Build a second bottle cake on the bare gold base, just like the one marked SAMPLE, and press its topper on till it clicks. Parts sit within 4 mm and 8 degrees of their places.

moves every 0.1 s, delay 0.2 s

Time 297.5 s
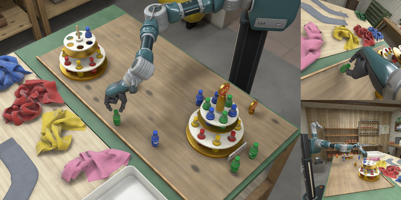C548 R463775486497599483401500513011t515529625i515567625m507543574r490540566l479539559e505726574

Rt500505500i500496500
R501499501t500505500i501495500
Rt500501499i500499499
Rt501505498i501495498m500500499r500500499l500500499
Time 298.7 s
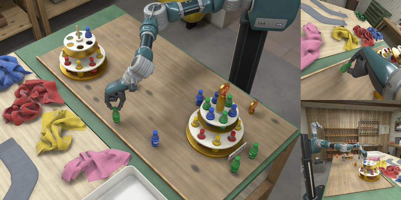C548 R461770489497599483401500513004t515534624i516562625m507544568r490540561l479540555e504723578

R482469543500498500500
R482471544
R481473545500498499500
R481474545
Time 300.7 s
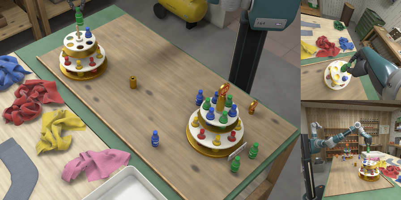C548 R420710577501598482400501499005t515534625i516562625m507545566r490542558l478541553e507705623

R492536521501499501500e506510517
R496543513e506513517
R500541506500499500500e506515514
R501533502
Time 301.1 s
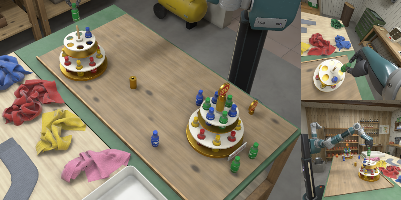C548 R415722588501598483400500497005t515534625i516562625m507545566r490542558l478541553e509708631

R502522500
R502513499
R502506499
hold
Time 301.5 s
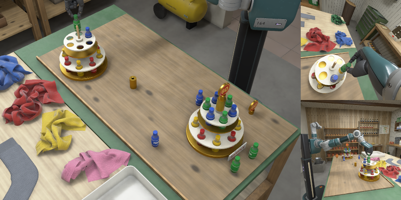C548 R415734589501598482400500496005t515534625i516562625m507545566r490542558l478541553e511711634

Rt502506498i500495499
hold
hold
hold
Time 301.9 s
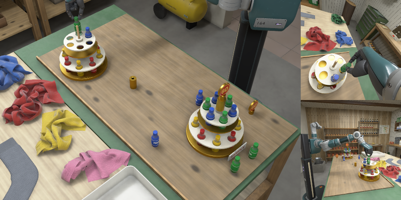C548 R415735589501598482400500497004t516534624i515563625m507545566r490542558l478541553e511711635

hold
hold
hold
Rt499505498i501494498
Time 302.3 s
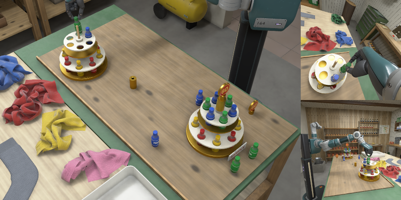C548 R415735589501598482400500496004t517535624i515563625m507545566r490542558l478541553e511711635

hold
R502499499
hold
hold
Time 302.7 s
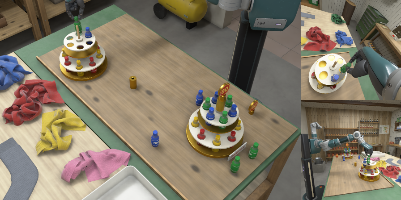C548 R415735589501598482400500496005t516534624i515562625m507545566r490542558l478541553e511711635

hold
R501500499
R500500499500500501500
R499501499
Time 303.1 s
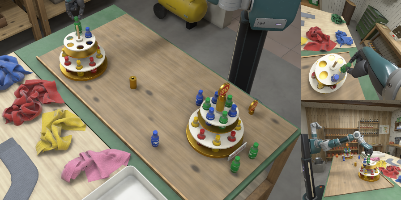C548 R415735589501598482400500497005t515534624i515562625m507545566r490542558l478541553e511711635

R500502499
R501503499
R502503499
R502504500
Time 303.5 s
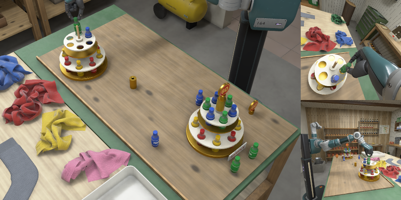C548 R414737589500598482400500496005t515534624i515562625m507545566r490542558l478541553e511712635

R502504500
R502504500
R502504499499500501500
R502505499
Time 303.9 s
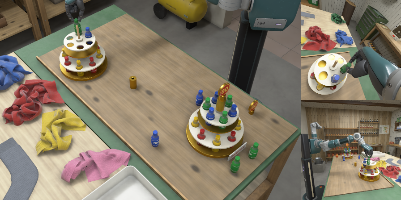C548 R415738589500598482400500497005t515534624i515562625m507545566r490542558l478541553e511712635

R502505500
R502504500500500501500
R502504500
R502505500500500501500
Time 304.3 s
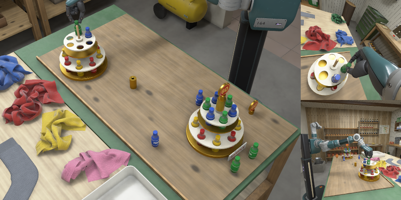C548 R415741589499598481400499497005t515534624i515562625m507545566r490542558l478541553e512713637

R502505500
R502505500500500501500
R502504499
R502504499499500501500
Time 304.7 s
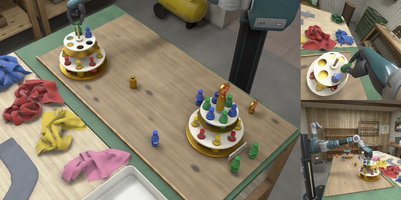C548 R415743589498598481400497496005t515534624i515562625m507545566r490542558l478541553e513713638

R502504499
R502505500
R502505500
R501504500t500503499i500497499e498505497
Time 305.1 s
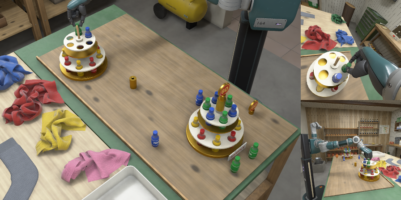C548 R415746589497598480400497496005t515534624i515562625m507545566r490542558l478541553e513714639

R501502500t499500500i500499500
Rt500499500i500501500
Rt500498500i500502500
Rt500498500i500502500
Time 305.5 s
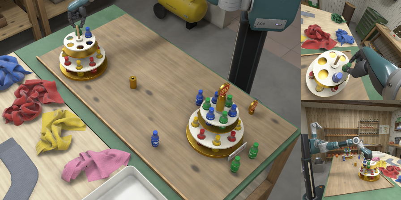C548 R415747589497598480400497497006t515533624i515563625m507545566r490542558l478541553e513715639

Rt500497500i500503500
Rt500493500i500505500m500500502r500500502l500500502
Rt500493500m500501503r500498503
Rm499499506r501497504
R502498499m499499505r500498503l500500502
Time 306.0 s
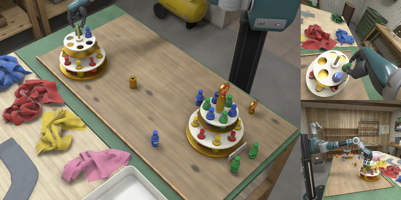C548 R415747589497598480400497497014t515527624i515568625m507545567r490542560l478541554e513715639

R502493498m500500502r500500502
R502485497m500500502r500500502
R505473493m500500502r500500502l500500502
R510464486
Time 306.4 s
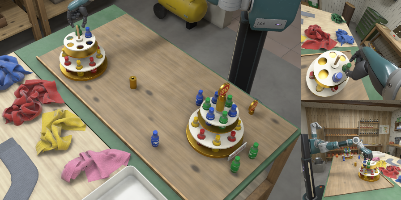C548 R415745589497598480400497497018t515524624i515570625m506544572r490539563l478541556e513714639

R518463474m500500501r500501502l501498503e493493489
R524467464m500500501r500501501e493495488
R528475457499500499500l501499501e494498488
R531484454498500499500
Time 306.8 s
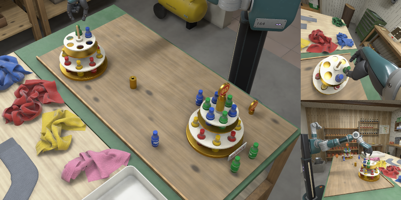C548 R420731582497598480400496497018t515524624i515570625m506543574r490540566l478539559e512711636

R532491452
R532496452
R532502452498499499500
R532508453e493503485
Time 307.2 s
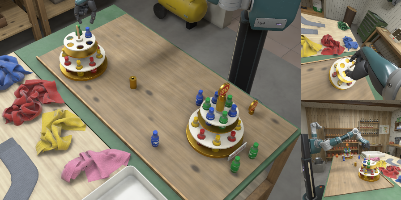C548 R431725565498598479400497497018t515524624i515570625m506543574r490540566l479539560e510710633

R531515455498500499500
R529521456498500500500
R528526457498500500500
R529526458498500499500
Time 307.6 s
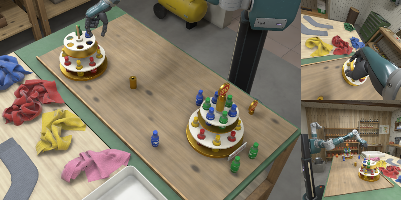C548 R444728546498597477400498497018t515524624i515570625m506543574r490540566l479539560e508710627

R530524457498500499500
R530520456498499500500
R531517455498499500500
R531515455498500499500
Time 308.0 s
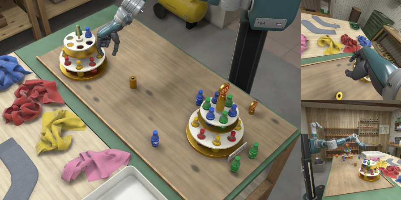C548 R458740525499596474400498497018t515524624i515570625m506543574r490540566l479539560e504711617

R531514455498500499500
R531513455498500500500
R532512454498500500500
R532513454498500500500
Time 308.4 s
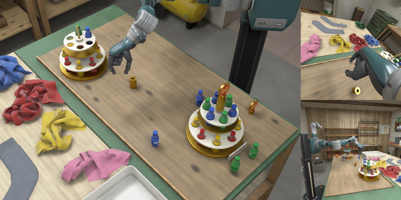C548 R470747506500596471400499496018t515524624i515570625m506543574r490540566l479539560e502713601

R532513455498500500500e501508457
R531513455498500500500e504506457
R531513455
R531516456498500499500
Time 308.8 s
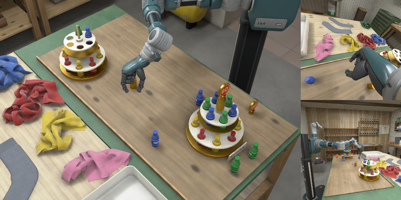C548 R484753486500595469400499496018t515524624i515570625m506543574r490540566l479539560e503717583

R530519458
R527520461
R522521469499499500500
R516520478
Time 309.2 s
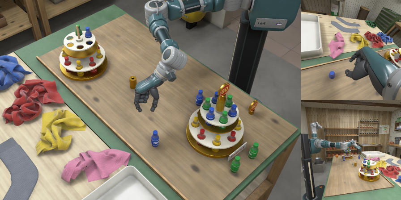C548 R496760468501594467400500496018t515524624i515570625m506543574r490540566l479539560e508721565

R509516489
R505510495
R502505499
hold
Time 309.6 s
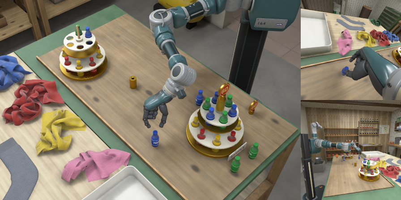C548 R502768459501594466400500496018t515524624i515570625m506543574r490540566l479539560e511724559

hold
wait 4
R501498502
hold
hold
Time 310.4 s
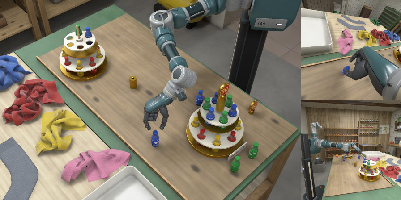C548 R502769459501594466400500496018t515524624i515570625m506543574r490540566l479539560e511724559

R501499501
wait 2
R501501501
R501504502
R501508502
R501511501i499501500
R501512501t500504500i499496500
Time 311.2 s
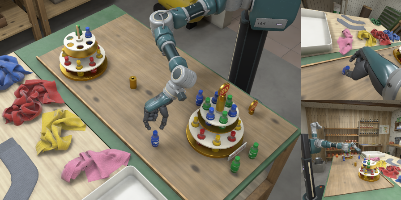C548 R502770460501594466400500496018t515524624i515570625m506543574r490540566l479539560e511725559

R501511501i500496500
R501508501t500504500i500495500
R501506501t500504500i500495500
hold
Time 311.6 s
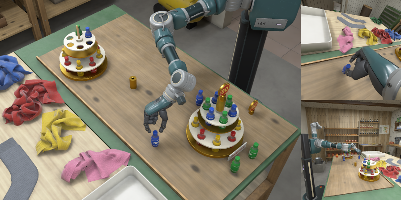C548 R502775460501594466400500496013t515527624i515567625m506543574r490540566l479539560e511726559

R501500501t500503500i500495500
Rt500503500i501495500
Rt500503500i501495500
Rt500501499i500498499
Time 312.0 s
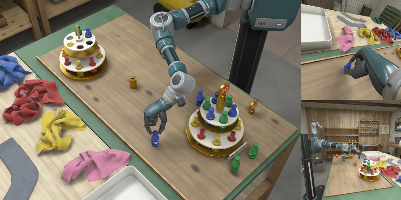C548 R502777460501594466400500496007t515531624i515562626m506543574r490540566l479539560e511727559

Rt501505498i501494498m500500498r500501498l500500498
Rt501506498m500500497r500500497
R501496502m500500497r500500497l500500497
R500490504m500500497r500500497
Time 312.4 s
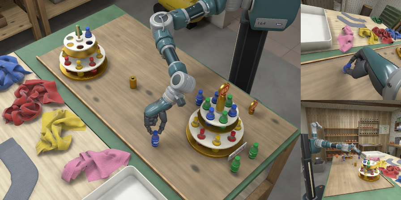C548 R502777460501594466400500496006t515531624i516560625m506544573r490540565l479539559e511727559

R496481509m500500497r500500497l501501498
R490472515m500500497r500500497l501501498
R482467524
R476468532500501500500m500500497r500501498l500500498
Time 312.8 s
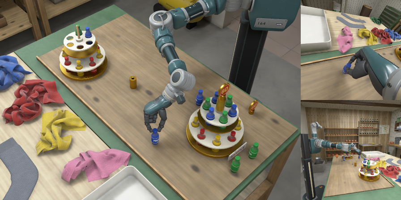C548 R500771462501594466400500496006t515531624i516560625m506544569r490540561l479540556e509724563

R471472537
R468477540
R466481541500501500500m500500499r499501499l500501499
R465484540
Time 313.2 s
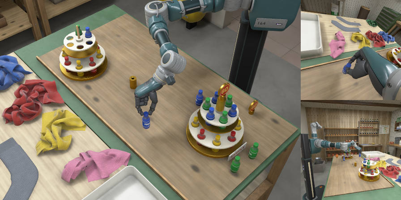C548 R491760473501594466400500497006t515531624i516560625m507544567r490541559l479540554e505720573

R464487540
R463488540500501500500
R462489540
R462491540500501500500
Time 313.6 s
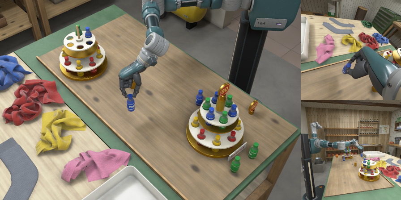C548 R473753491501594466400500498006t515531624i516560625m507544566r490542558l478541553e502715594

R461492539500501500500
R460491537500502500500
R459490536
R458490535e501500515
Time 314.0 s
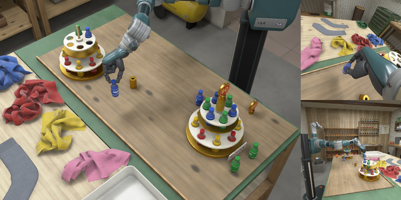C548 R456750507500594466400500499006t515531624i516560625m507544566r490542558l478541553e502712606

R458489535500501501500
R459488535
R461487537500502501500
R463486539
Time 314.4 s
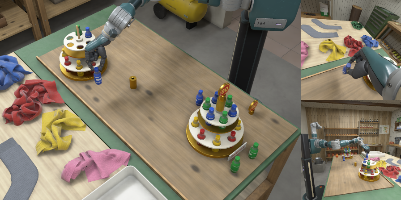C548 R438746521500594466400500501006t515531624i516560625m507544566r490542558l478541553e503712612

R467485542
R470483544500501500500
R474482547500502500500
R478482548e502502508
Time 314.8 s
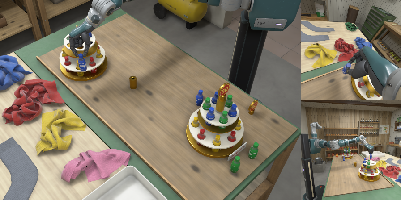C548 R424741535499594466400500502006t515531624i516560625m507544566r490542558l478541553e504711614

R481482550e502503507
R483484551500501501500
R485488551
R486490551500501500500
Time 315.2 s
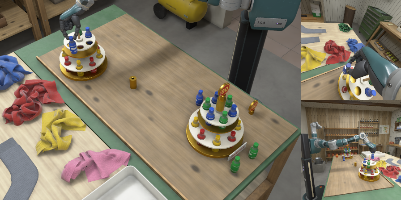C548 R412733558499594466400500504006t515531624i516560625m507544566r490542558l478541553e505711620

R489498544
R493507535
R496511522
R499511511
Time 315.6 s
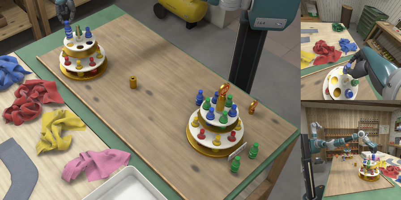C548 R406731578499594466400500505006t515531624i516560625m507544566r490542558l478541553e506710623

R502508502
hold
hold
hold
